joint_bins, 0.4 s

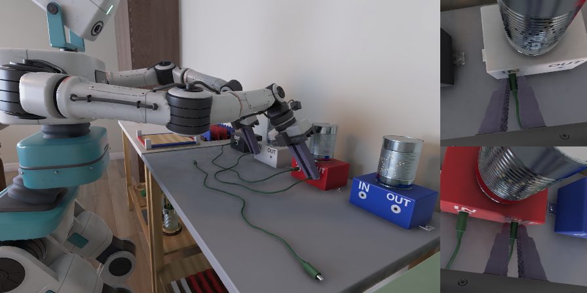R joints 84 23 -79 59 -127 78 -159, 724 -252 45, 48 -23 -85, 17 -92 34, 12. L joints 103 1 -115 57 -91 66 -111, 671 31 45, 44 8 -89, 18 -98 0, 15. Torso joints 251. Base. Camera 261 -803 295, 29 92 -25, 95 -30 2

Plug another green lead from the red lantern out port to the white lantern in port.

128 128 128 128 128 128 128 55 128 128 128 127 128 128 127 55 128 128 128 128
